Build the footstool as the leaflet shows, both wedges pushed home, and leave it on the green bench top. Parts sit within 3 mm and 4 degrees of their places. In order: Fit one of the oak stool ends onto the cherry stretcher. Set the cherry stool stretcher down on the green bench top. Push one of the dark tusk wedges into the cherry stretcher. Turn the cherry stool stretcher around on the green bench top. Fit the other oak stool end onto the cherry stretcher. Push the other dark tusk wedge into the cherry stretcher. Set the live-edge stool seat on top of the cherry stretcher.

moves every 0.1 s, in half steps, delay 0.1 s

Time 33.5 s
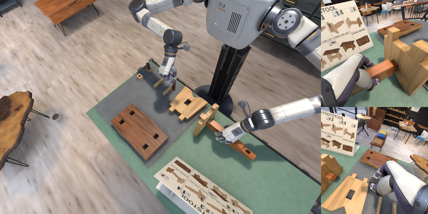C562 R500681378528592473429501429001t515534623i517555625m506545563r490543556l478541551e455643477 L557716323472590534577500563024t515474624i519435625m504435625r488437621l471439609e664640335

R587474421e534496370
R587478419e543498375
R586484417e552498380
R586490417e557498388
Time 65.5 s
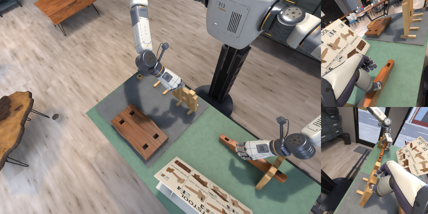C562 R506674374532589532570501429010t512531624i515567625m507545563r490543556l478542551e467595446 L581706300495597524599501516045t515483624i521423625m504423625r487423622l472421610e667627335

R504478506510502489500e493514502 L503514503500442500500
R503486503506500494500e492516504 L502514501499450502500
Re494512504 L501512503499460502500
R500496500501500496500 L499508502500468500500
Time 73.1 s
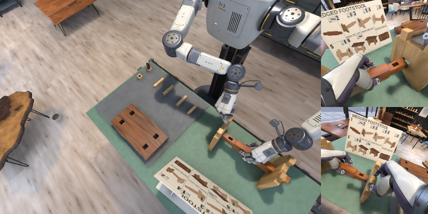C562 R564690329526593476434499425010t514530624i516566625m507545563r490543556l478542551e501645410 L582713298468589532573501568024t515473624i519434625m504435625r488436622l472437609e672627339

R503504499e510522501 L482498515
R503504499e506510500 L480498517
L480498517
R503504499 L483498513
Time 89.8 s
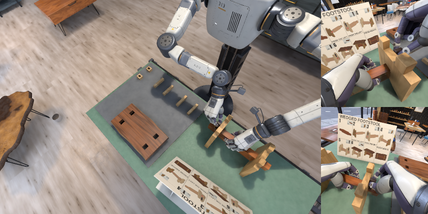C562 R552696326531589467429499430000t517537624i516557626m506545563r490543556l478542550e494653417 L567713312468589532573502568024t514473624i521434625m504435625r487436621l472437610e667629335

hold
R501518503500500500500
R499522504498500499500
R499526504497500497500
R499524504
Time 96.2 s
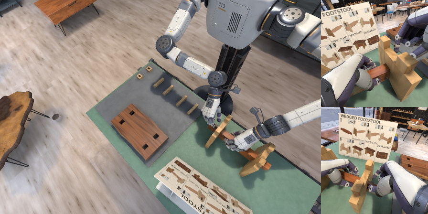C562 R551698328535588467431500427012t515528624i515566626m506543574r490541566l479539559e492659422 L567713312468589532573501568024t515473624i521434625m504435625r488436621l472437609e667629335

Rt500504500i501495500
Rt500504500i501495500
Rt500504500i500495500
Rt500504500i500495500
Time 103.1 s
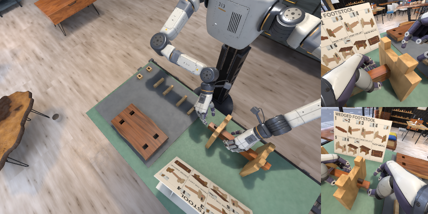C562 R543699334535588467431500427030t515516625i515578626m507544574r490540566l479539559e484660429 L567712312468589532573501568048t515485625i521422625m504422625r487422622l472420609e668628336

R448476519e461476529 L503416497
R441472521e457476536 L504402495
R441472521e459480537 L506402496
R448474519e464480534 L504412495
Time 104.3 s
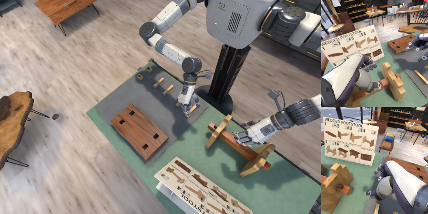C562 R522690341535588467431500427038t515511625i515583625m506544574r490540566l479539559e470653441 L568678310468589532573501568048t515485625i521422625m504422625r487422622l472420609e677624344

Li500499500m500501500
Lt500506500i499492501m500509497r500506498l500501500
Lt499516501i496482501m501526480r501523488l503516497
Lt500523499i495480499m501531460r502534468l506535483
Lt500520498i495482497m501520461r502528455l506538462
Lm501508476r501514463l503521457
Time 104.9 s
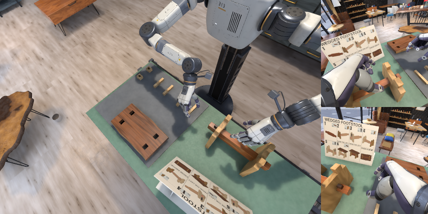C562 R522690342535588467431500427038t515511625i515583625m506544574r490540566l479539559e470653441 L568678310468589532573501568058t515500626i518405626m505449603r488447606l476440604e677624344

Lt500505499m501503491r501503482l501505471
Lm500501494l500498490
Lr501500498l500500498
R494500500t500496500i500504500 L494500500t500488502i500511502m500499497r500499496l500500498
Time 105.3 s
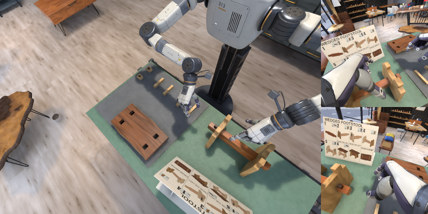C562 R522690342535588467431500427038t515511625i515583625m506544574r490540566l479539559e470653441 L568678310468589532573501568071t515512623i515394624m506457578r490461570l479461562e677624344

R485502501 L483502501t500486502
R468504502503500503500 L463502503t500487501i500513501
R450506505505500504500 L442504504i500511500
R429508506506500506500 L418504507499500497500i500510499
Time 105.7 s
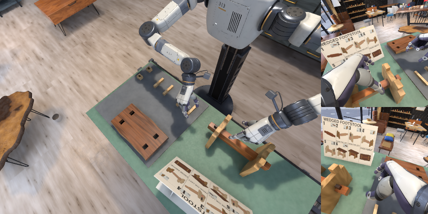C562 R521690342535588467431500427043t515507625i515587625m506544574r490540566l479539559e469653442 L567678310468589532573501568056t515501625i515405626m506456575r490460567l479461560e675624342

R409510508508500507500e472476533 L399506507t500497498i500503499
R396510510510502509500e472472535 L386506509t500499500i500501500
R387512510510502509500e474472536 L379506509498498499500t501490500i501512500m500500499r500500499l500500499e395498441
R387512512510502509500e479478533 L377506510t500496500i500502500m500500499
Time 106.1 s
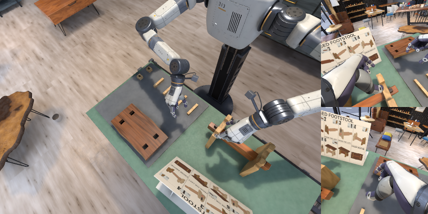C562 R504692343530591472431500428043t515507625i515587625m506544574r490540566l479539559e465649448 L548679312469589532573501568044t515494625i515415625m506456574r490460566l479461560e661625331

R387512512510500509500e482480530 L377506510498498499500m501500500
R387510512509500511500e483478526 L379508511499498497500t500500499m500500501
R387512510509502511500 L377510508r500500501l500500501
R387512510510502509500 L380518505
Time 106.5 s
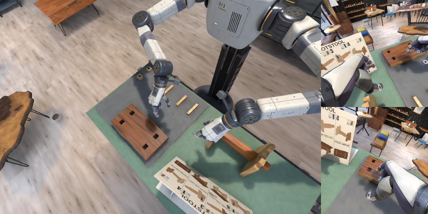C562 R481694345524595478431500428043t515507625i515587625m506544574r490540566l479539559e461644454 L524680314470590531572500569038t515490624i515417625m507456574r490460566l478461559e638625322

R387512510510502509500 L383532498498500499500
R387514512510502509500 L392550490496498499500
R387520512509502511500 L399566482496498499500e391526506
R391528511510502509500 L411578475
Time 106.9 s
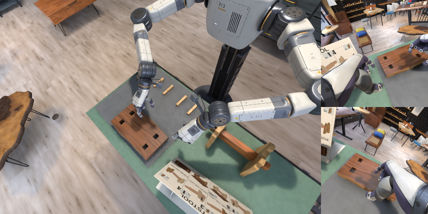C562 R459697348517597483430500429043t515507625i515587625m506544574r490540566l479539559e460642456 L501686313471591530572500569038t515489624i515417625m506456575r490460566l478461560e615628319

R398540509510500509500e506502487 L422586468498498499500
R409548508508500509500e508506482 L431588467
R424550507506502508500 L438580469498498499500
R439546505504502506500 L449568475
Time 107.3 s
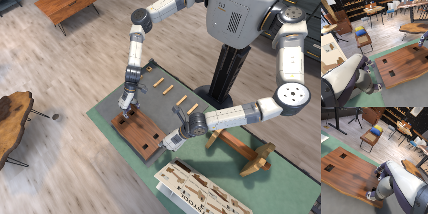C562 R441703349512599489429501429043t515507625i515587625m506544574r490540566l479539559e460642454 L487699309471591530572500570038t515489624i515417625m506456575r490460566l478461560e596636323

R452538505504502506500 L461554479498500499500
R465528503 L471540484
R479516501 L480524489
R487508500 L490514492
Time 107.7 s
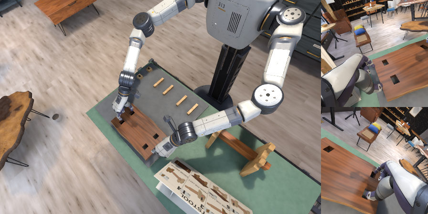C562 R429712351508599492429500430044t515507625i515587625m506544574r490540566l479539559e463645450 L476713304472591529572500570038t515489624i515417625m506456575r490460566l478461560e584644328

hold
hold
hold
R500512500
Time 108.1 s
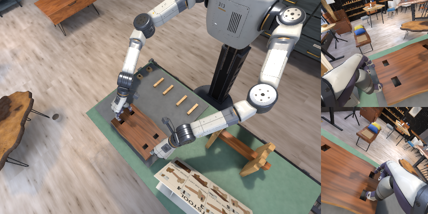C562 R427713351508599492429500430044t515507625i515587625m506544574r490540566l479539559e463646450 L475715304472591529571500570038t515489624i515417625m506456575r490460566l478461560e582646330

R500522500
R500536500 L498500499
R498538499
R497540501
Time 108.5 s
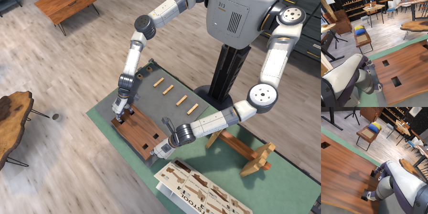C562 R427717351508599492429500430044t515507625i515587625m506544574r490540566l479539559e464648449 L475714303472592529571500570038t515489624i515417625m506456575r490460566l478461560e582646330

R497530501
R490518511
R483506520t500498500i500502500
R483494520
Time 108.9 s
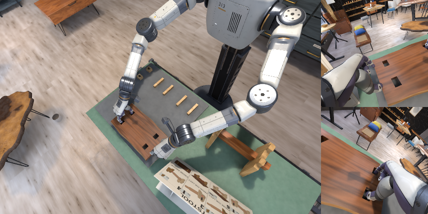C562 R426722352508599492429500430044t516507625i515587625m506544574r490540566l479539559e466651448 L475715303472591529571500570038t515489624i515417625m506456575r490460566l478461560e582646330

R487484515t499504500i500496500
R491470508t498515499i500484499m500500499r500500499l500500499
R492462506498500499500t500531495i502469495m500500497r500500497l500500497
R491468510494500494500t502541489i504461489e486482518
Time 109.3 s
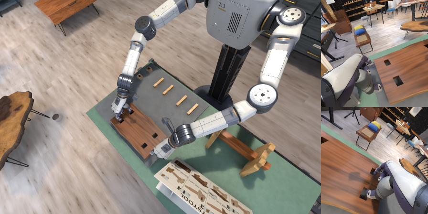C562 R424719354508599492429500430029t516516624i516576625m507544574r490540565l479539559e464650450 L475715303472591529571500570038t515489624i515417625m506456575r490460566l478461560e582646330

R486480518489500488500t499489501i499513501m500500501r500500501l500500501
R476490530484500484500t498474504l500500502
R472498533483500482500
R480500523l500500501
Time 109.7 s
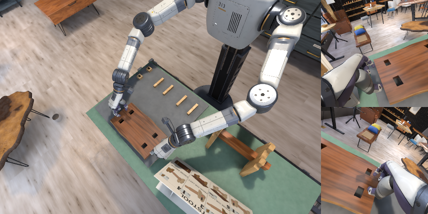C562 R421715357515598484429500430030t515516624i516579625m507544574r490540565l479539559e461648456 L475715303472591529571500570038t515489624i515417625m506456575r490460566l478461560e581646330

L500500500
hold
hold
R496500505497500497500
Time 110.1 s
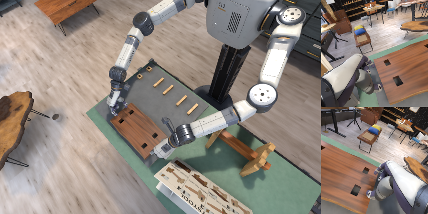C562 R419715359519596481429500430038t515510624i515583625m506544574r490540566l478539559e461650459 L475715303472592529571500570038t515489624i515417625m506456575r490460566l478461560e582646330

R490498511494500494500
R481498521490500491500
R477498524487500487500
R476500528485500487500
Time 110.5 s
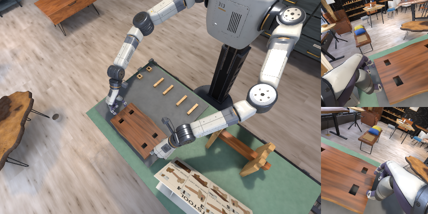C562 R418715361522595478429500430038t515510624i515583625m506544574r490540566l478539559e461651461 L475715303472592529571500570038t515489624i515417625m506456575r490460566l478461560e582646330

R479500525485500487500
R486498518489500490500
R490500511494500494500
hold
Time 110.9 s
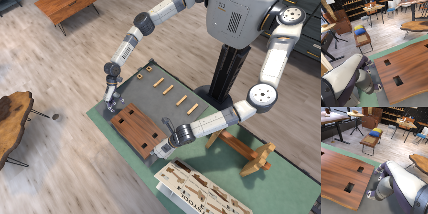C562 R414714366530590469429500430038t515510624i515583625m506544574r490540566l478539559e461654465 L475715303472592529571500570038t515489624i515417625m506456575r490460566l478461560e582646330

L500500500
hold
hold
R502510501 L501510498
R504524499 L503524497
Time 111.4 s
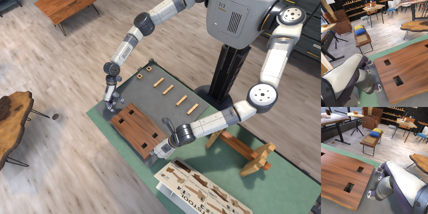C562 R414715366531590469429500430038t515510624i515583625m506544574r490540566l478539559e461654465 L475715303472592529571500570038t515489624i515417625m506456575r490460566l478461560e582646330

R507544498 L506544496
R508556494500502500500 L506556496
R506562496 L503562497
R506556496 L498558499
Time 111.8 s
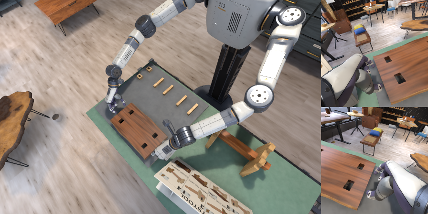C562 R414720366531590469429500430038t515510624i515583625m506544574r490540566l478539559e463658463 L476720303472592529572500570038t515489624i515417625m506456575r490460566l478461560e580651332

R506540494 L494542506
R509526490 L490526511
R513512485 L485510514
R518504483 L482504517
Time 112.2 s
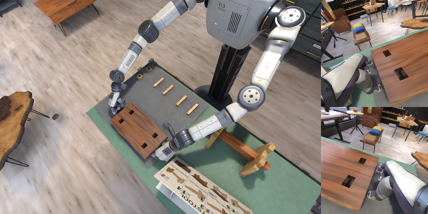C562 R416730364531590469428500430038t515510624i515583625m506544574r490540566l478539559e466662458 L475730304472591529572500570038t515489624i515417625m506456575r490460566l478461560e577656337

R519500481 L482500517
R519500479 L484500518t502500501
Rt504500500 L486500518500502500500i502500501
L486500517t505499501
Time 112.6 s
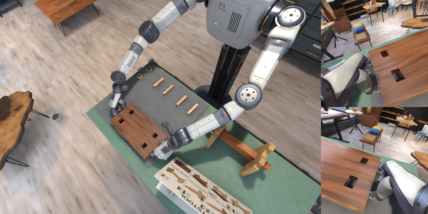C562 R417731363530590469427500431038t512511624i513583625m506544574r490540566l478539559e467662457 L473731305472592528571500570038t512490624i513417625m506456575r490460566l478461560e575657338

Rt506500501i503499501 Lt506500501
Rt508501501i504499501 Lt507500501i504501501
Lt506499500
R518496483t509501501 L486498517t505494500i503506500m500500499r500500499l501500499
R518488483t510501501i505499501 L486488517t505488499i503513499m500500497r500500497l501500497
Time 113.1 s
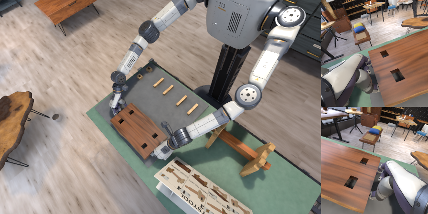C562 R417731363530590469427500431038t511510624i513584625m506544574r490540566l478539559e467662457 L473730305473592528571500571039t511490624i513416626m506456575r490460566l478461560e575656338

R516470482i505498501e488480511 L486472517t505482498i504519498
R516448482t511501500 L487450519t505487499i503513499m500500497r500500497l501500497e509462478
R525428489 L495428528t504497500i502505500m500500497r500500497l501500497
R538418500t512502500i504498500 L508418539t504504501i502500500m500500497r500500497
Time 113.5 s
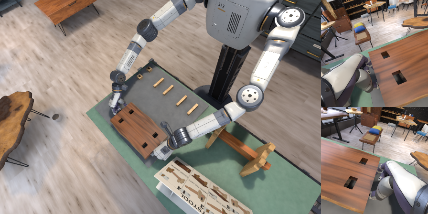C562 R417729363530590469427501431038t512510625i514583626m506544574r490540566l478539559e464659460 L473729304473592528570499571023t512478623i514425625m506456572r490460564l479461557e576654335

R556416514t512502500 L527416553t504506501i502498500m500500497r500500497l500500498
R575416527498496499500t513502500 L546418565501504503500t504507501i502498500m500500497r500499498l500499499
R591420538i504499500 L562418575t504507501i502498501m500500499
R598418542t513502500 L570418582501504503500t505506501i502498501m500500501r499499501l500499501e588452463
